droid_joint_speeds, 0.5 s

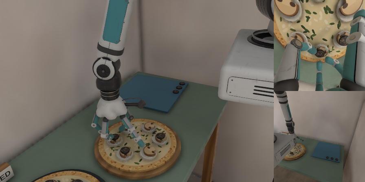R joints -18 50 112 1 17 -42, 494 144 55, 0 0 -100, 51 86 0, 34, tips 0 -26 132, 113 -37 129, 14 20 132, -15 20 132, -112 -36 130. Torso joints 859. Base. Camera 107 694 574, 41 -78 -47, -89 -44 -5

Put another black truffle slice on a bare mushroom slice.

[0.34, -0.22, 0.26, 0.00, -0.04, -0.35, 0.77, 0.000, 0.000, 0.000, 0.001, -0.001, -0.002, 0.000, 0.000, 0.000, 0.000, 0.000, 0.000, 0.000, 0.000, 0.000, 0.000, 0.000, 0.000, 0.000]
